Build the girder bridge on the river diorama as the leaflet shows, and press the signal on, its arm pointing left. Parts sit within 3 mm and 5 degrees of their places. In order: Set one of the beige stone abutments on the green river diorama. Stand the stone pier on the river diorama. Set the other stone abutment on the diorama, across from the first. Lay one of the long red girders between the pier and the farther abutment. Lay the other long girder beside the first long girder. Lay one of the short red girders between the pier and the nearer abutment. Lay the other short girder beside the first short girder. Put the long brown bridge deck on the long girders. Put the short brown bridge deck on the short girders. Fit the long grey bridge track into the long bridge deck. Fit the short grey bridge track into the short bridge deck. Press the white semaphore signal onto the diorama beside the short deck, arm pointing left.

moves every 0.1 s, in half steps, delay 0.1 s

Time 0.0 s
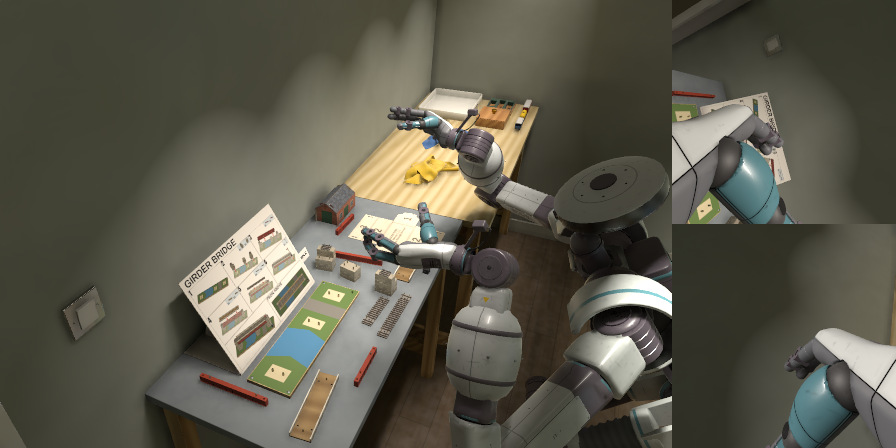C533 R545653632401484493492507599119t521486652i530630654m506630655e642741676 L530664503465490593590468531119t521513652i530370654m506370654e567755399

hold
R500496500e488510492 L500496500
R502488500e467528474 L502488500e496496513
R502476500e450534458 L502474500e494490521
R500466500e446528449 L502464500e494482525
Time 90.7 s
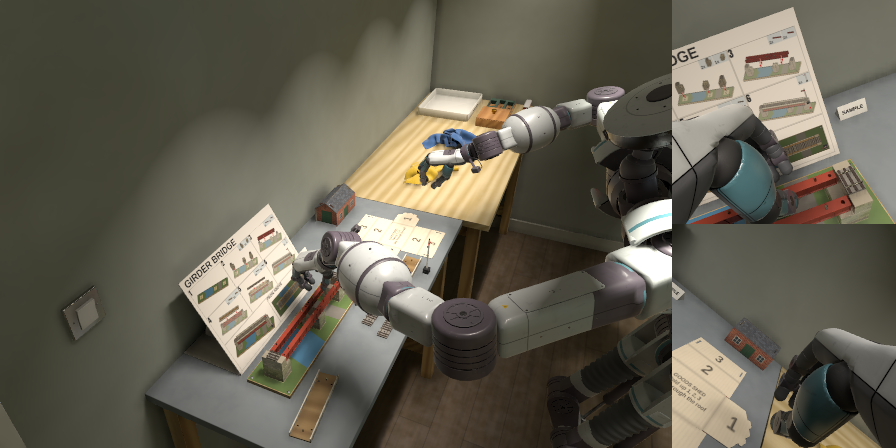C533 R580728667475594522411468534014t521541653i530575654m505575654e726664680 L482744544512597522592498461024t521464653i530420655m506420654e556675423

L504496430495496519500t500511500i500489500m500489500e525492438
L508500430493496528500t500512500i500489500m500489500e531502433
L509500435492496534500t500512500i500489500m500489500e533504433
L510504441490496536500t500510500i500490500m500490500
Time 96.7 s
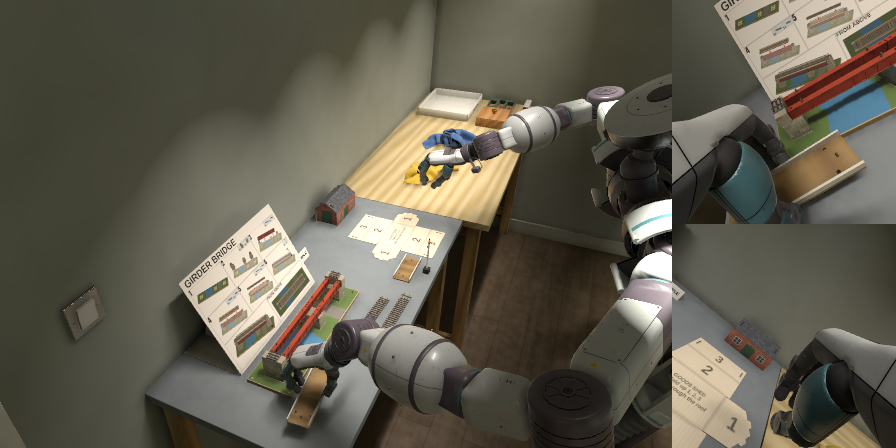C533 R580728667475594523412468534014t521541653i530575654m505575654e726664680 L482755464500600500594499467051t521478653i530406654m506406654e585669377

L471450597498508500500e444478561
L468460603498508500500e441482570
L468470605500510500500e442490574
L468478603500508500500e445494577
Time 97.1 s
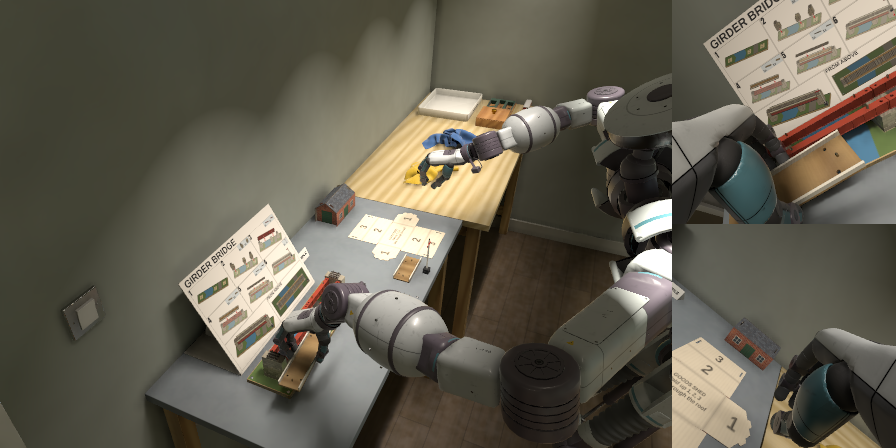C533 R580728667475594523411468534014t521541653i530575654m505575654e726664680 L477745480500600499593499464051t521478653i530406654m506406654e574665388

L471488597500508500500e449498576
L477494584e459500566
L482504566500504502500
L488514545
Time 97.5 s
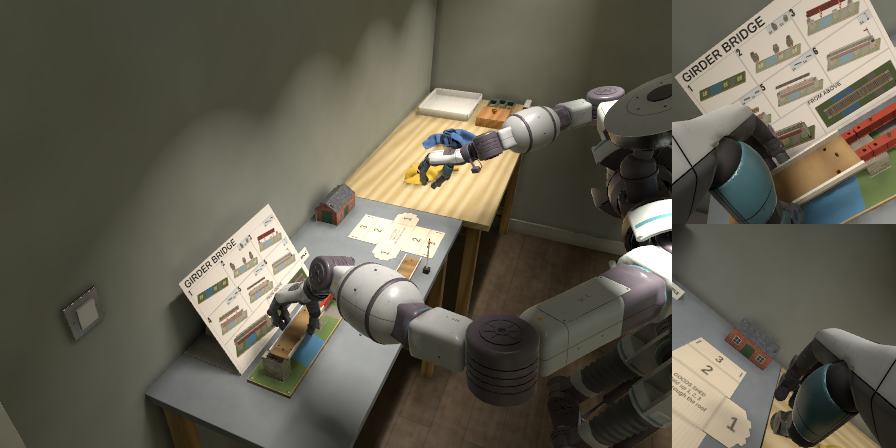C533 R580728667475594523411468534014t521541653i530575654m505575654e726664680 L471741500501600499591499458051t521478653i530406654m506406654e564664403

L491520526
L496516511
hold
hold
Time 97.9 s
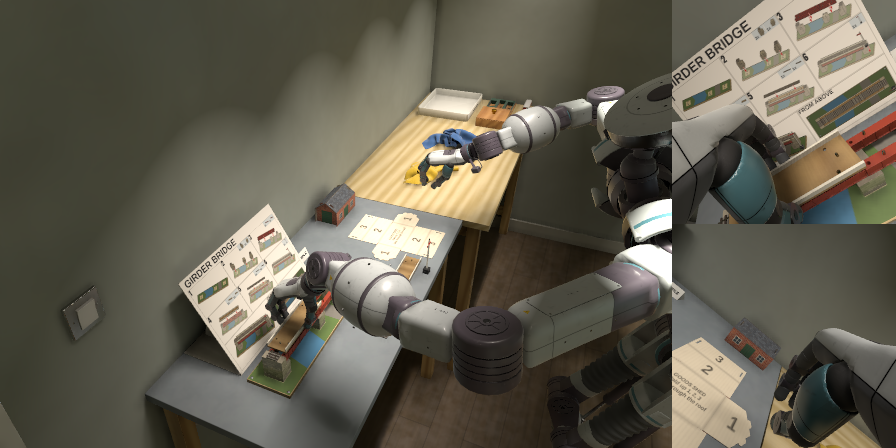C533 R580728667475594523411468534014t521541653i530575654m505575654e726664680 L469745509500600499590499457051t521478653i530406654m506406654e561666409

hold
hold
L499500496500500498500
L499502494
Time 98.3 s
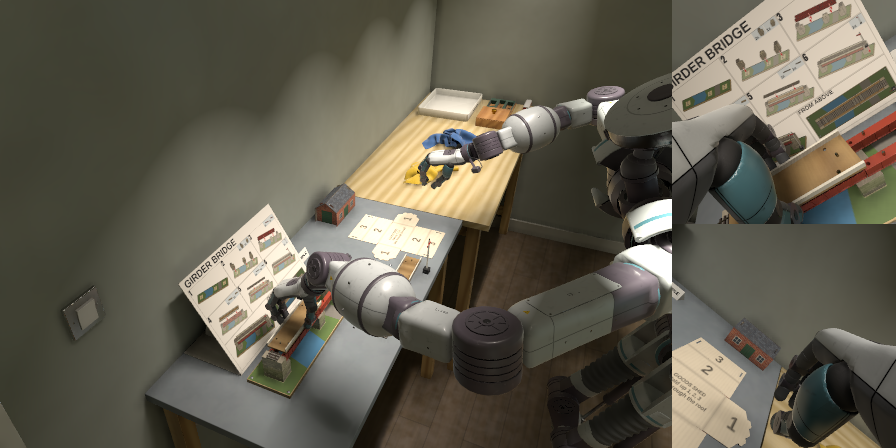C533 R580728667475594523412468534014t521541653i530575654m505575654e726663680 L469745509500600499590500457051t521478653i530406654m506406654e561666409

L499504496
L500508498
L500508500
L500510500
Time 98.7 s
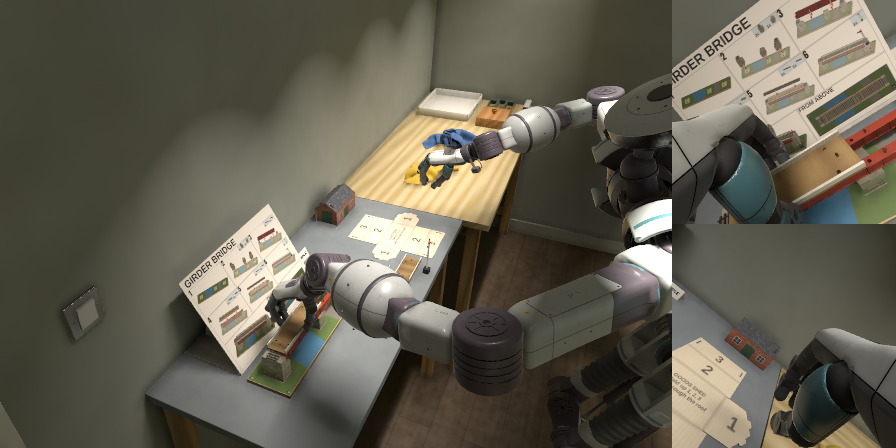C533 R580728667475594523411468534014t521541653i530575654m505575654e726663680 L468745508501600499590499457051t521478653i530406654m506406654e561666408

L500512500
L500514500
L500510500
hold
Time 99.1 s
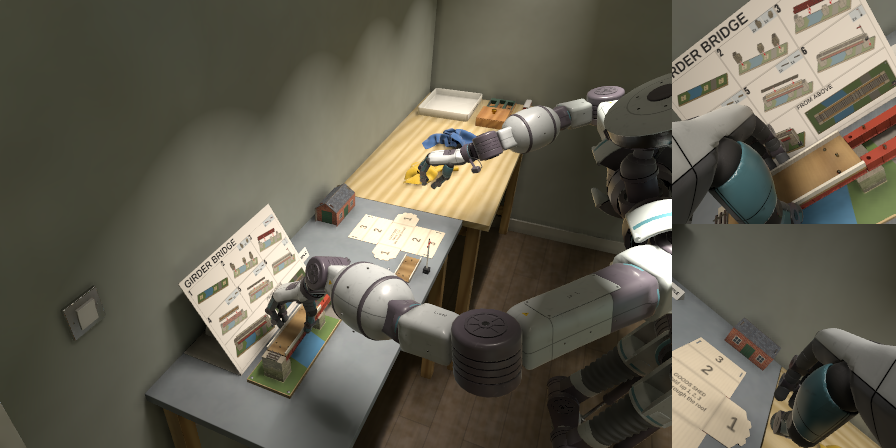C533 R580728667475594523411468534014t521541653i530575654m505575654e726663680 L468748508501600499590499457051t521478653i530406654m506406654e561668409

hold
Lt500491499i499506499m501503500
Lt500497500i500502500m500501500
L500500500t500501500i500499500m500499500
hold
Lt500501500i500499500m500499500
Lt500501500i500499500m500499500
Lt500503500i500497500m500497500
Lt500506500i500494500m500494500
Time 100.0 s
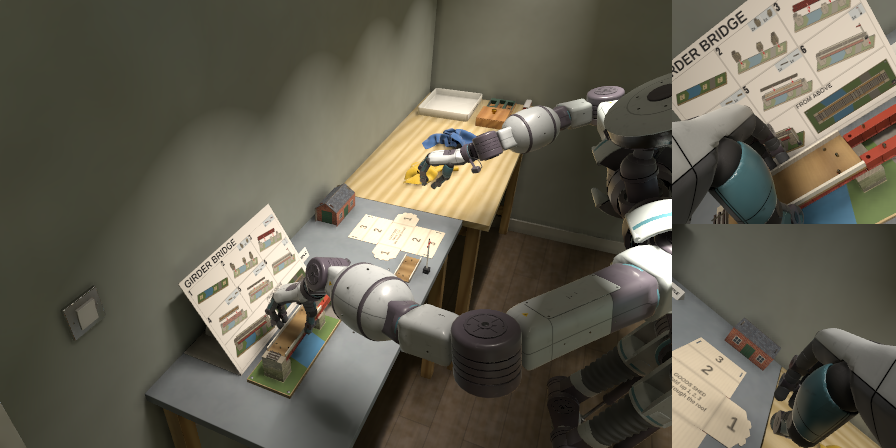C533 R580728667475594523411468534014t521541653i530575654m505575654e726664680 L468748508501600499590499457055t521480653i530405655m506404654e561668409

Lt500505500i500495500m500495500
hold
hold
L500486502
L507474507e500482498
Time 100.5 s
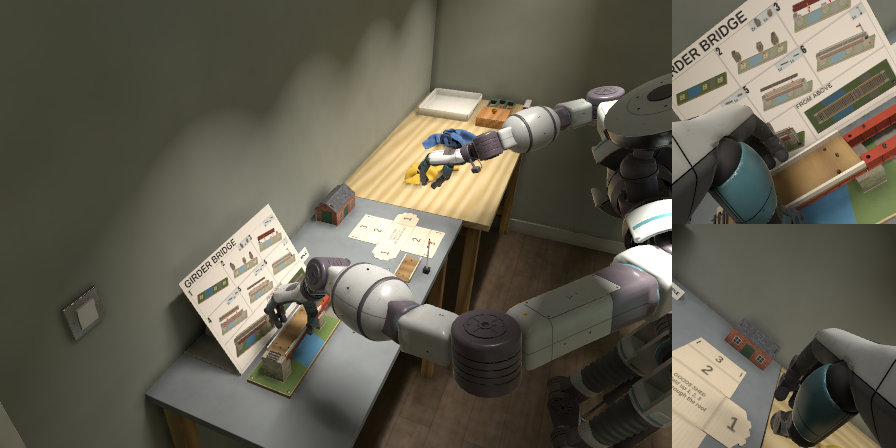C533 R580728667475594523411468534014t521541653i530575654m505575654e726663680 L468748508501600499590499457066t521485653i530399654m506399654e561668409

L527470526501500504500e503480493
L551478544504500509500e504492491
L563486558508500521500e509508484
L567496557510500531500e514524475
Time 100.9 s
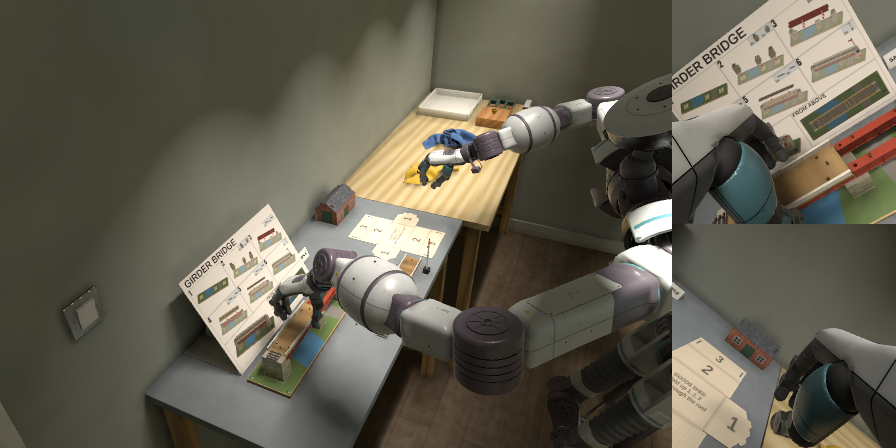C533 R580728667475594523412468534014t521541653i530575654m505575654e726664680 L473743513498600500590502457066t521485653i530399654m506399654e562665408

L567506555513500536500e514544477
L565506553515500538500e513554481
L570504562516502532500e508556497
L580508571514502524500e500554510
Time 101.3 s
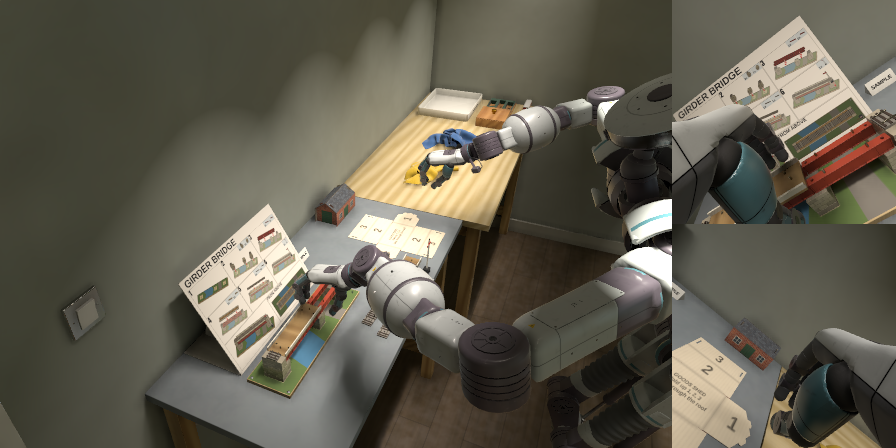C533 R580728667475594523412468534014t521541653i530575654m505575654e726664680 L485742524474596508587527459066t521485653i530399654m506399654e564672403

L583508578510502512500e489542530
L584512580506500501500e482532544
L582510583506502497500e479526553
L582514583505502495500e478526557
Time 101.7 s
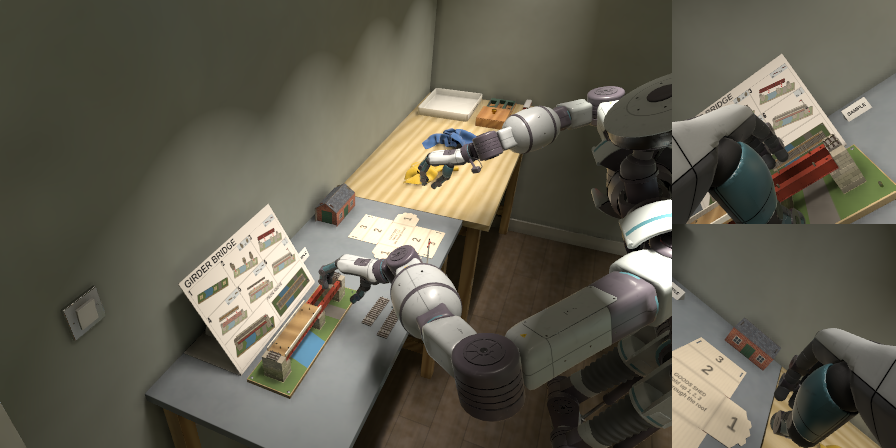C533 R580728667475594523412468534014t521541653i530575654m505575654e726664680 L501743540465592516584539461066t521486653i530399654m506399654e563681408

L582516581505502495500e479528563
L582514581503502495500e478530567
L582514581503502493500e480530571
L582518581503502491500e481530575
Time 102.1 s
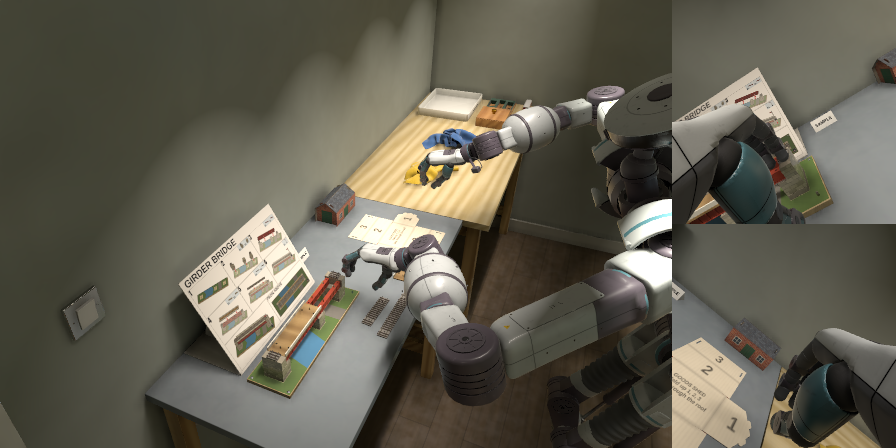C533 R580728667475594523412468534014t521541653i530575654m505575654e726663680 L518746556467593519584538461066t521486653i530399654m506399654e559686420

L573512578499502482500e480514581
L570518575493502471500e479502585
L559516569488502466500e479492585
L555516565485502464500e483490584
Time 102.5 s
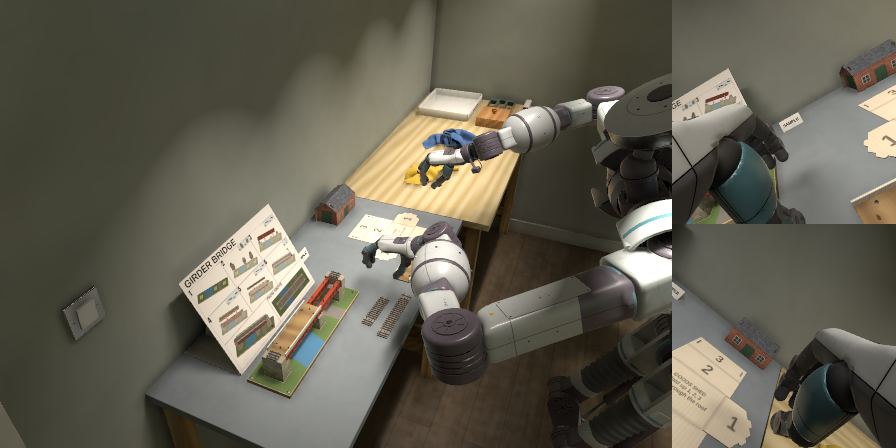C533 R580728667475594523411468534014t521541653i530575654m505575654e726664680 L532749570476595520587530461066t521486653i530399654m506399654e555690436

L554520561486502468500e488498581
L554520561489502474500e492504579
L545526547e497514562
L530524531497500494500e501516538
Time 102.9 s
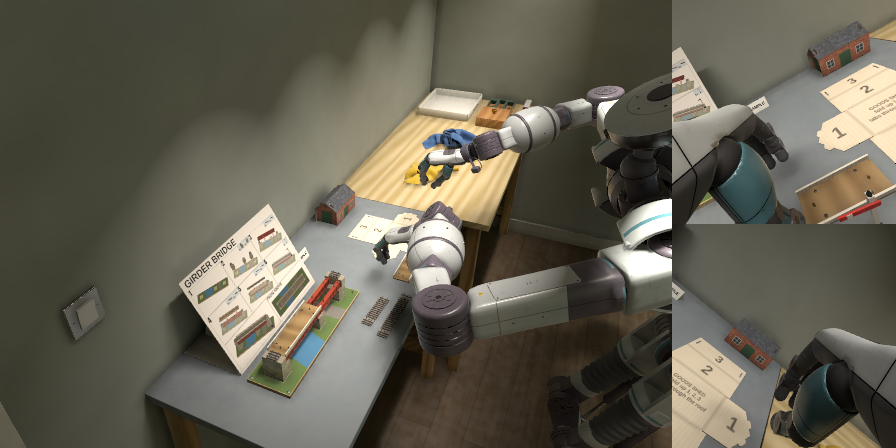C533 R580728667475594523411468534014t521541653i530575654m505575654e726664680 L547754584501600510591503458066t521486653i530399654m506399654e552690453

L515514514
hold
hold
hold
